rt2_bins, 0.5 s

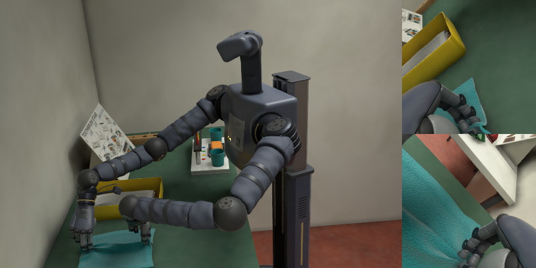R 698 23 32, 15 -4 -99, 31 95 1, 1, tips 17 41 123, 24 58 125, 6 56 124, -10 43 56, -22 41 51. L 515 86 32, 1 1 -100, 32 95 1, 0, tips 15 -42 122, 24 -57 125, 6 -57 124, -10 -43 56, -22 -42 51. Base. Camera 745 1304 906, -33 -86 -38, -92 38 -7

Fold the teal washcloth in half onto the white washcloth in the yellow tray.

0 128 128 148 126 128 126 255 128 130 128 128 126 128 128 126 128 128 128 128 128 128 128 128 128 148 128 128 128 254 128 128 128 128 128 128 128 128 128 128 128 128 128 128 128 128 128 128
